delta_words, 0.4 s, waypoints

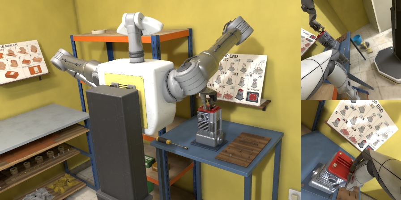R 291 577 1529, 11 99 -5, 74 -5 67, 5, tips 17 35 122, 18 67 124, 7 47 80, -11 43 71. L -192 701 1605, 0 100 0, -93 0 36, 74, tips 9 10 133, 16 -112 134, 6 -47 81, -11 -43 72. Base. Camera 817, -2 31 95, 100 8 0

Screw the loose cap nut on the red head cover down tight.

R right 1 tipnear 3 ccw 36 tipleft 2 close 5t501504500i501495500m500500500r500500500 L right 0 tipaway 0 open 1t500500500i500500500m500500500r500500500 B500500500
